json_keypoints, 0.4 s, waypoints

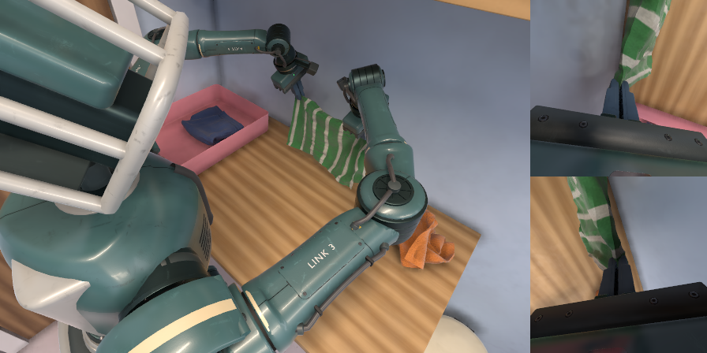R 636 49 1010, 45 11 -88, 88 11 46, 2. L 604 302 1009, 46 3 -89, -88 -11 -46, 2. Base. Camera 78 -320 1475, 38 58 -72, 85 -53 2
{"right": {"points": [581.2, 35.6, 1115.8, 625.8, 48.0, 1004.5, 645.3, 50.5, 1014.8]}, "left": {"points": [548.5, 298.5, 1115.0, 594.0, 301.0, 1003.4, 613.6, 303.4, 1013.7]}, "base": [0.0, 0.0, 0.000]}

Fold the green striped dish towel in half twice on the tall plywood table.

{"right": {"points": [597.1, 33.1, 1111.0, 645.5, 51.6, 1002.3, 662.4, 55.5, 1012.3]}, "left": {"points": [536.2, 291.7, 1111.0, 586.4, 299.3, 1001.8, 603.3, 303.3, 1011.7]}, "base": [-0.2, 0.1, 0.000]}
